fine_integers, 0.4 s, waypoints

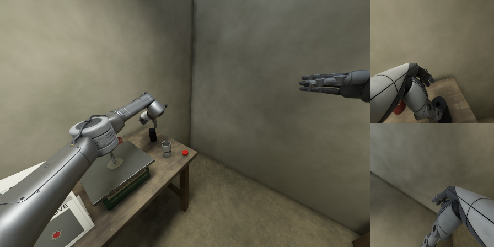R 507 -414 1230, 67 73 -11, 72 -68 -13, 104, tips 9 -10 133, 25 112 135, 7 113 135, -11 113 131. L 921 174 868, 36 -3 -93, -52 -84 -18, 68, tips 12 -9 134, 25 -94 136, 6 -93 135, -11 -93 131. Base. Camera 146 -9 1304, 87 -7 -50, -8 -100 0
50721,-41436,122965,-18554,-6691,-15607,10370,876,-995,13308,2491,11223,13493,654,11267,13535,-1140,11306,13135,92117,17428,86848,-28848,8709,-5462,6818,1173,-891,13419,2477,-9370,13572,631,-9288,13536,-1120,-9288,13127,0,0,0

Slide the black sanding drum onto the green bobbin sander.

50742,-41507,122932,-18549,-6700,-15618,10370,877,-993,13308,2491,11221,13493,655,11266,13535,-1140,11305,13136,92573,17138,80331,-28727,8880,-5757,6310,1193,-1097,13392,2475,-9039,13560,631,-9104,13535,-1121,-9137,13127,4,3,-6
